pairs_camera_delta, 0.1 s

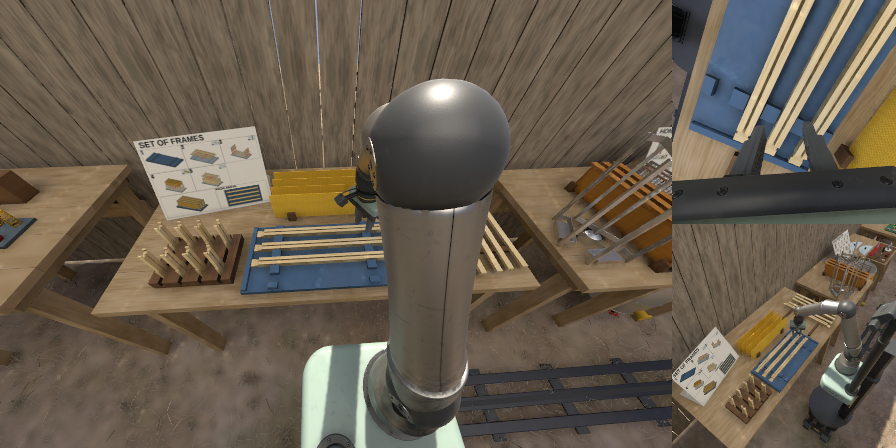R 85 1 698, -1 65 76, -58 -63 52, 39. Base. Camera 666, 0 -64 -77

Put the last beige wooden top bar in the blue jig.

position x=+52 y=-16 z=+14 rotation rx=+0.0 ry=-4.4 rz=-6.1
